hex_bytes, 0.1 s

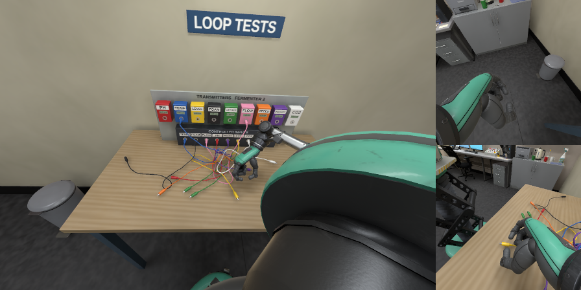R 136 475 351, 11 85 -51, -98 1 -21, 12, tips 17 28 106, 18 66 108, 7 44 74, -10 40 66, -21 39 59. L -630 383 -87, 10 89 44, 98 -18 14, 10, tips 17 -30 106, 18 -65 108, 6 -43 74, -10 -40 66, -22 -39 59. Base. Head -43 37. Camera 559, 3 64 77, 100 -5 0

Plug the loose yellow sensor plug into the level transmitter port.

7C184A8858397F5795E02800800800800800800800800800800800800800800800800800800800800800E71800800800800800800800800800800800800800800800800800800800800
